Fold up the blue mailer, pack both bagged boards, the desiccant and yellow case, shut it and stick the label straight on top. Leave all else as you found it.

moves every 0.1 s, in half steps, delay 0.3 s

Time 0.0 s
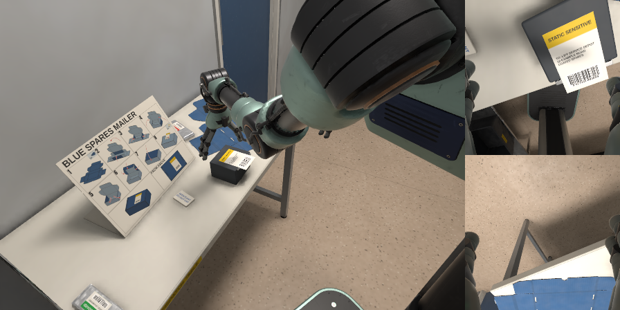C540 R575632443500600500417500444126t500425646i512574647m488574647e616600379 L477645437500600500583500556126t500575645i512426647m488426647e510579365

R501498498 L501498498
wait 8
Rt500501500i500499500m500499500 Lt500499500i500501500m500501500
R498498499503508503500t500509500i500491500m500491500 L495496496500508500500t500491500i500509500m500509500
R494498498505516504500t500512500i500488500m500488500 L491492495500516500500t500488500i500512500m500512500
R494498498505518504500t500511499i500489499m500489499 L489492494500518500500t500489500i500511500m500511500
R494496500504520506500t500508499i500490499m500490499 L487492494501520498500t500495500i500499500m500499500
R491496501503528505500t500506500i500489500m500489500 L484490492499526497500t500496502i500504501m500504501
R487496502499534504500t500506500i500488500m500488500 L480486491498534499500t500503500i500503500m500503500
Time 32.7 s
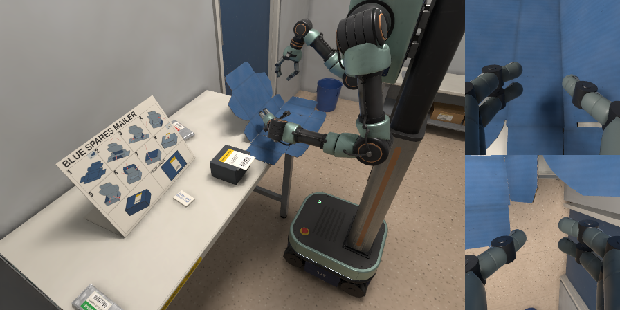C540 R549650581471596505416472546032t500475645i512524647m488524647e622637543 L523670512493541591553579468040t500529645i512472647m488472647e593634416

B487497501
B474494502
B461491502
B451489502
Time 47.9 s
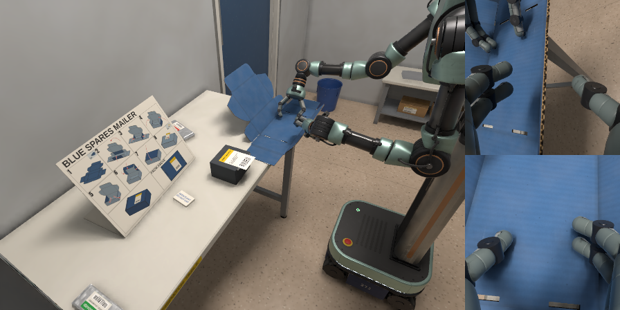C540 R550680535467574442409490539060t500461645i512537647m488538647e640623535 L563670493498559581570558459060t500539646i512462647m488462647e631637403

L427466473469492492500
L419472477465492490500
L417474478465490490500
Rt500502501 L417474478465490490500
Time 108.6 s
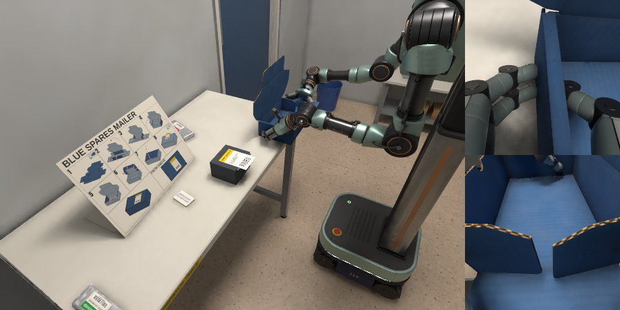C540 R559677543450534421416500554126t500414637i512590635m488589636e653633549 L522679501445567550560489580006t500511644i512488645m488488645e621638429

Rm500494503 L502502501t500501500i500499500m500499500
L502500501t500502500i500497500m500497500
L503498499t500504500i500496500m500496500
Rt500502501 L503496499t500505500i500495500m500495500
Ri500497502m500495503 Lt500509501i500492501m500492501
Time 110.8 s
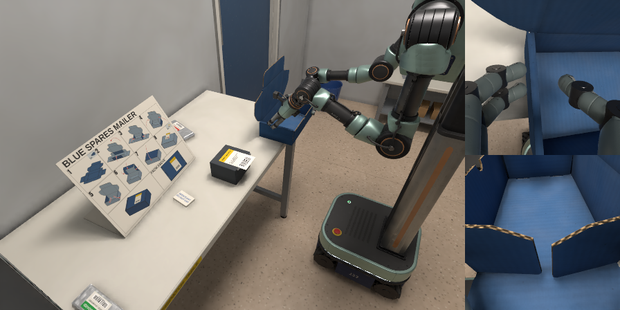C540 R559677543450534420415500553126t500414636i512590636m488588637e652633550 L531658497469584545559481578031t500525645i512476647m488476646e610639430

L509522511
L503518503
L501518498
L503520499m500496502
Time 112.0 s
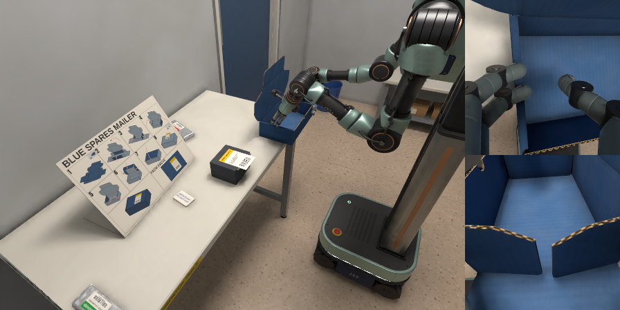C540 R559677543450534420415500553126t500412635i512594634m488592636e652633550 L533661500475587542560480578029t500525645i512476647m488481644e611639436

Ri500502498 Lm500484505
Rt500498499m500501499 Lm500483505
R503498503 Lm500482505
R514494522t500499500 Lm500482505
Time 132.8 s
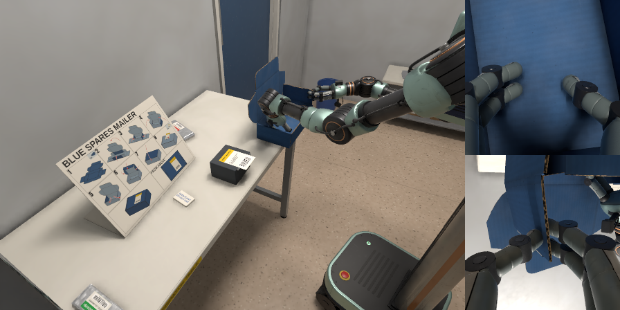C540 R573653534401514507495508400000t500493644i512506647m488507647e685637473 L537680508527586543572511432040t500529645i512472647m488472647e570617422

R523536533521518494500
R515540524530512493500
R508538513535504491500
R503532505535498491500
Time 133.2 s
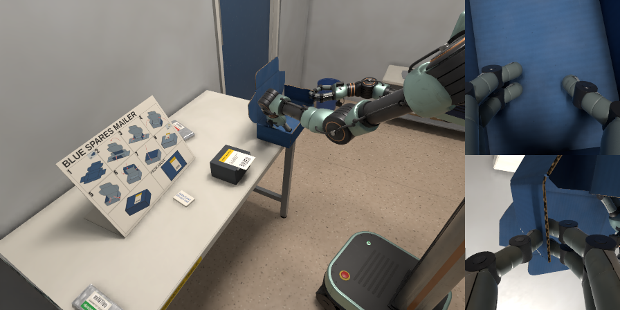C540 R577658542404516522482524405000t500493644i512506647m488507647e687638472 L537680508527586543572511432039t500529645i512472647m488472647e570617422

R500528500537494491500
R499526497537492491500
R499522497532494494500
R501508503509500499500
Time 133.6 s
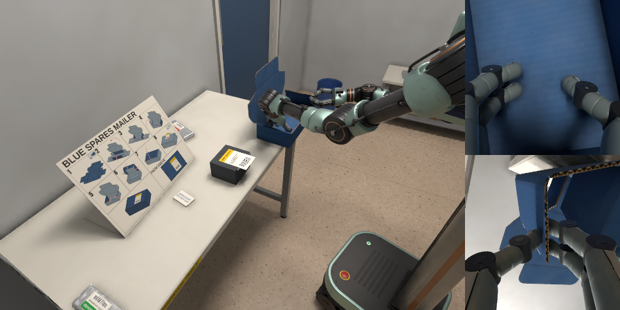C540 R578665542404516524487550414000t500493644i512506647m488506646e686638471 L537680508527586543572511432040t500529645i512472647m488472647e570617422

R504496506484506505500
R506488508472510507500
R506488508470510509500
R506488508470510509500
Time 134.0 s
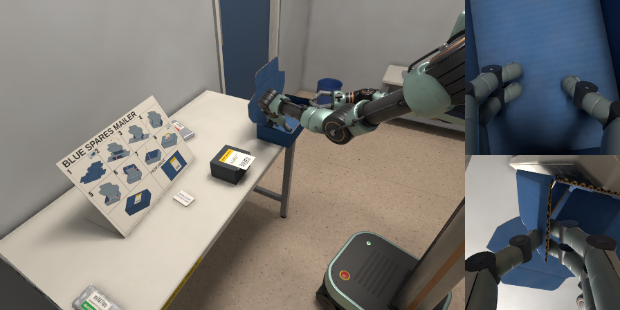C540 R578666543405516525487552416000t500493644i512507647m488506646e686638471 L537680508527586543572511432040t500529645i512472647m488472647e570617422

R506488508470510509500t500520489i500477487
R506488506470510509500
R504488506470510509500
R504488506470510509500
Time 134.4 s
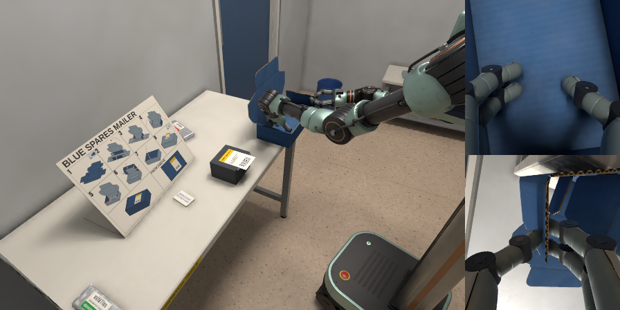C540 R579663545406516529476527407000t500493644i512507647m488506646e687638471 L537680508527586543572511432040t500529645i512472647m488472647e570617422

R504488506472510507500
R503494505484506505500
Lt500502502
hold
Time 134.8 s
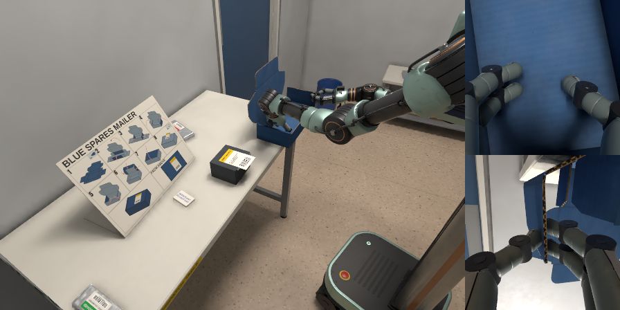C540 R580661547407516532468505405000t500492644i512506647m488506646e688638470 L537680508527586543572511432040t500529645i512472647m488472647e570617422

hold
R502498501496502499500t500516492i500482490m500488494
R502498501491504501500t500505498i500494497m500496498
R503500503490504503500t500499500i500501500m500501500 Lt500502501
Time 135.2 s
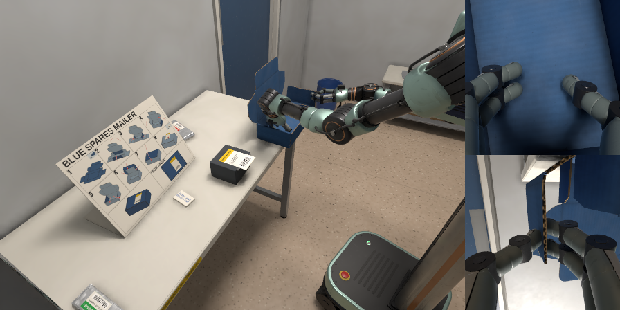C540 R580661547407516533468504405000t500492644i512507647m488506646e688638470 L537680508527586543572511432039t500529646i512472647m488472647e570617422

R503500503490504503500t500498500i500502500m500502500
R501500503490504503500t500497500i500503500m500503500
R504498499491504501500t500497500i500504500m500504500
R523494493494502500500t500487500i500513499m500512500 Lt500503500
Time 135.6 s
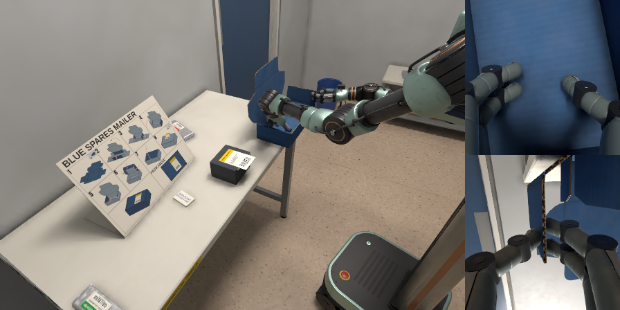C540 R581661547407516534465497406001t500490645i512509648m488508646e688638470 L537680508527586542572511432039t500529646i512472647m488472647e570617422

R543492485t500481500i500518499m500518500
R551490481t500485500
R548490483t500493501
R529494489
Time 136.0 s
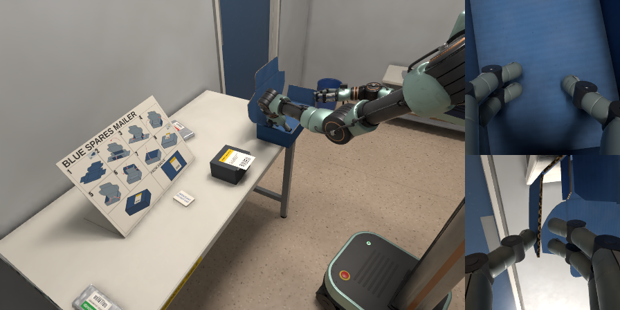C540 R586660546408517535463493407024t500478645i512520647m488518646e694637468 L537680508527586543572511432040t500529645i512472647m488472647e570617422

Ri500501500
R498498499
hold
Lt500502502
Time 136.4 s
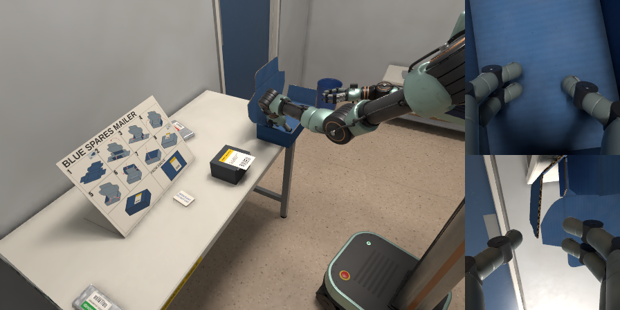C540 R593659543408517535464493407040t500471646i512528647m488527646e702636467 L537680508527586543572511432040t500529645i512472647m488472647e570617422

R499498502499502502500
R499494510499504504500
R497490520498508506500
R496486530495514509500
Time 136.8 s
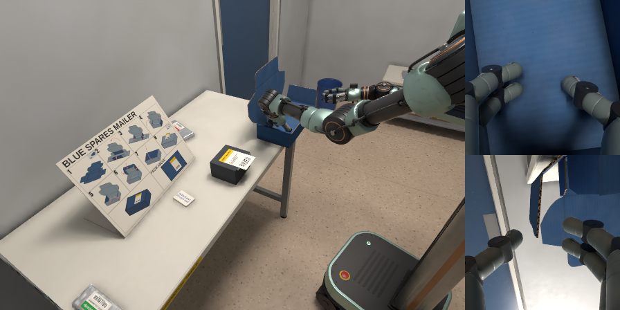C540 R593659544408516536463492408040t500471646i512528647m488528646e701636467 L537680508527586543572511432039t500529645i512472647m488472647e570617422

R495482539494520513500
R498478550491524514500
R502476558490528518500
R505476565487532521500 Lt500503501
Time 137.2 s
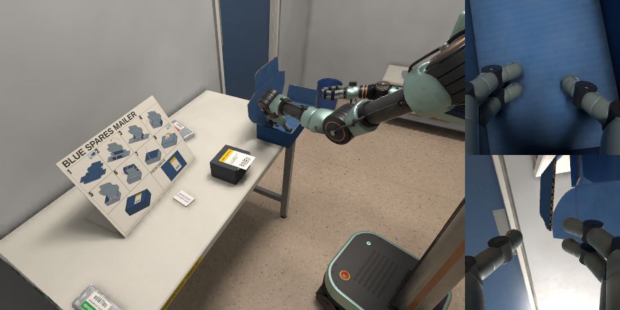C540 R592656550411512544455487412040t500471646i512528647m488528646e699637468 L537680508527586543572511432039t500529645i512472647m488472647e570617422

R508478570484536522500
R515480575482540523500
R520484577480542523500
R525488576476546526500
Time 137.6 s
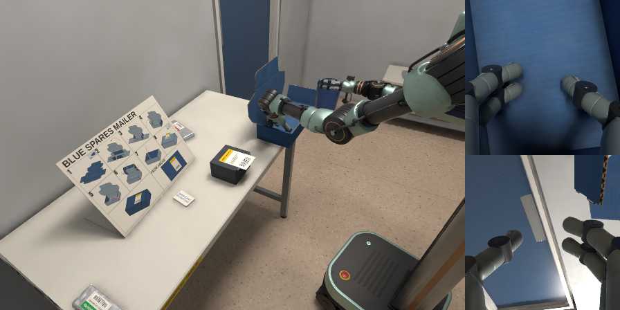C540 R594650565422504563439470427040t500471646i512528647m488528646e693637471 L537680508527586543572511432040t500529645i512472647m488472647e570617422

R529498571474548527500
R534506567469550528500
R536516561465550528500
R533524551463550530500
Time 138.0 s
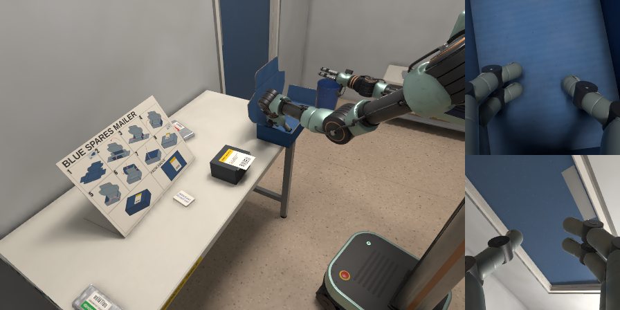C540 R602648584451505587427443462040t500471646i512528647m488528646e685637475 L537680508527586543572511432040t500529645i512472647m488472647e570617422

R529530544456552536500
R521536532449550544500
R509538524445548551500
R496536513446546553500
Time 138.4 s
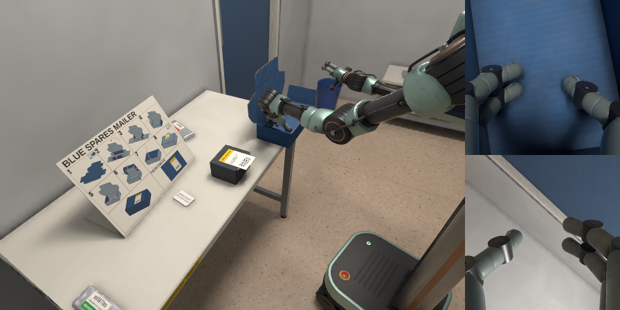C540 R609654595478522595436423503040t500471646i512528647m488528646e675635480 L537680508527586543572511432040t500529645i512472647m488472647e570617422

R483530501449540550500
R473524493447538550500
R465518484448536548500 Lt500502501
R462510476450532542500
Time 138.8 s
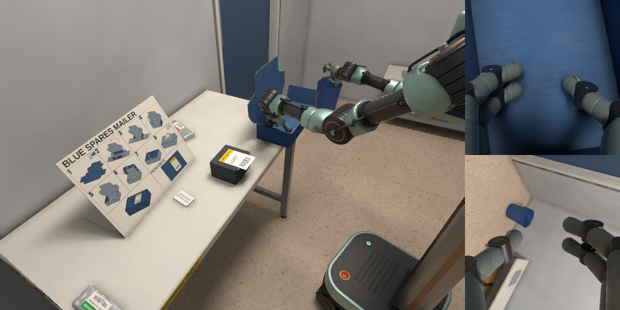C540 R608663597495557582485419556040t500471646i512528647m488528646e665630489 L537680508527586543572511432040t500529645i512472647m488472647e570617422

R457504471449530540500
R455496466452526535500
R454490461454522529500
R455484459456520525500
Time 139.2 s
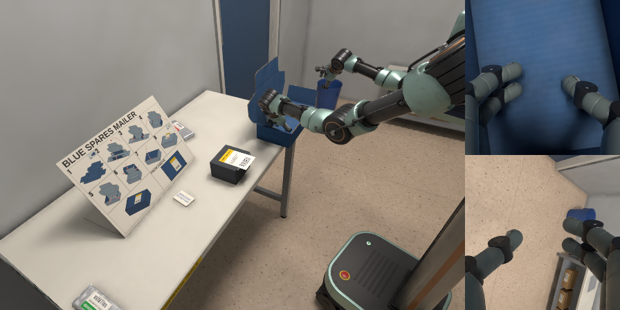C540 R600666592490579560520442579040t500471646i512528647m488528646e658624497 L537680508527586543572511432040t500529645i512472647m488472647e570617422

R458478462459518522500
R464478464464514519500
R467476466469512517500
R474478470473508512500
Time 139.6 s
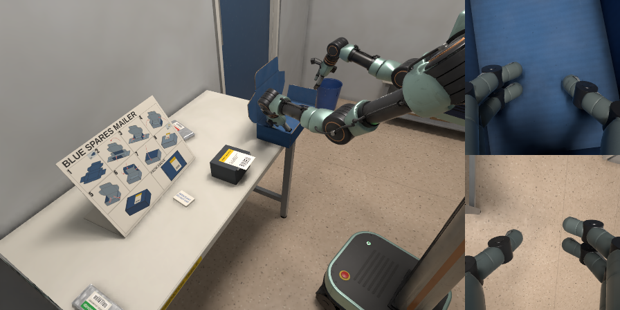C540 R589663582479593532544480588040t500471646i512528647m488528646e653617503 L537680508527586543572511432040t500529645i512472647m488472647e570617421

R479478476478506509500
R483482482483504507500
R488488485488502504500 Lt500501501
R494494492
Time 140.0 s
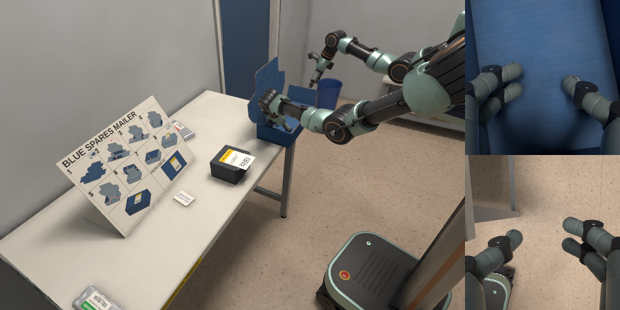C540 R584659576473595517550499587040t500471646i512528647m488528646e651613506 L537680508527586543572511432040t500529645i512472647m488472647e570617421

R497498497497500501500
R498498499
hold
hold
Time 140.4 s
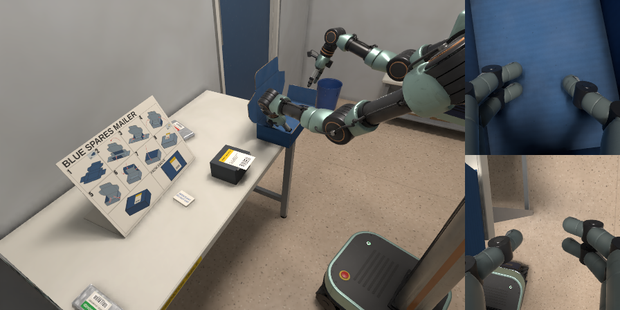C540 R582657574471595512551505586040t500471646i512528647m488528646e650612507 L537680508527586543572511432040t500529645i512472647m488472647e570617421

R480516495
R459530490
R453526482
R460516476499500502500 Lt500502501
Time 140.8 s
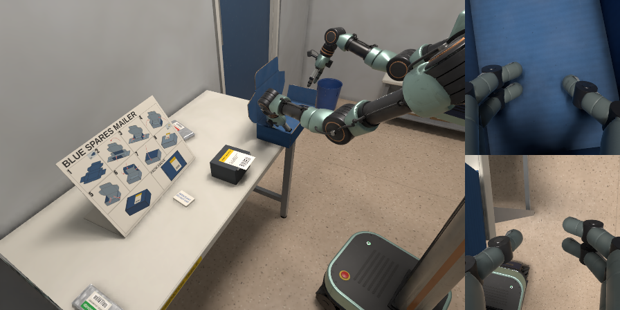C540 R579659574471595511551506586040t500471646i512528647m488528646e649611507 L537680508527586542572511432039t500529645i512472647m488472647e570617421

R467504468496498505500
R472492459495498509500
R475490456493496508500
R474492457490496509500
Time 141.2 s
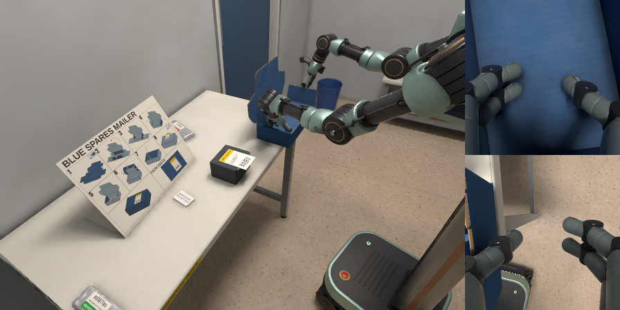C540 R571662568468594509550508586039t500471646i512528647m488528646e643610505 L537680508527586543572511432040t500529645i512472647m488472647e570617421

R472494457487494513500t500500499
R474496459485492514500
R474498459484490516500
R474502459484490516500t500498500
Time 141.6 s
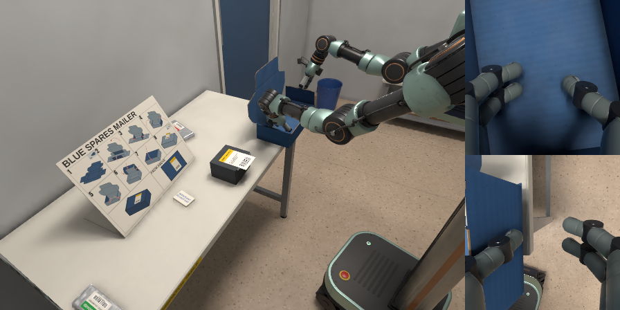C540 R566660560461592502546517587039t500471646i512528647m488528646e643613501 L537680508527586543572511432039t500529645i512472647m488472647e570617421

R475508462482492515500
R476510466482492515500 Lt500502502
R479510470485492514500t500498501
R481510470487492513500
